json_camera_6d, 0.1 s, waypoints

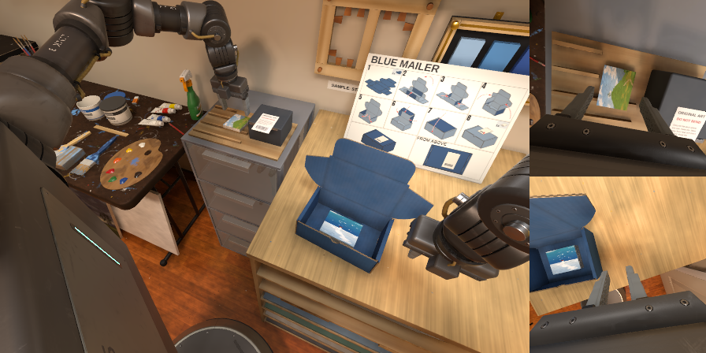R 301 152 468, 18 46 87, 84 39 -37, 30. L -101 -236 871, 11 55 83, 90 30 -31, 80. Base. Camera 584, -3 -65 -76
{"right": {"position": [0.301, 0.152, 0.468], "rotation": [0.509, -0.800, 0.319, 0.843, 0.387, -0.374], "gripper": 0.030}, "left": {"position": [-0.101, -0.236, 0.871], "rotation": [0.421, -0.781, 0.461, 0.901, 0.300, -0.314], "gripper": 0.080}, "base": [0.000, 0.000, 0.000]}

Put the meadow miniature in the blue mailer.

{"right": {"position": [0.301, 0.152, 0.468], "rotation": [0.507, -0.799, 0.323, 0.844, 0.385, -0.372], "gripper": 0.030}, "left": {"position": [-0.101, -0.232, 0.875], "rotation": [0.421, -0.784, 0.456, 0.901, 0.301, -0.314], "gripper": 0.080}, "base": [0.000, 0.000, 0.000]}
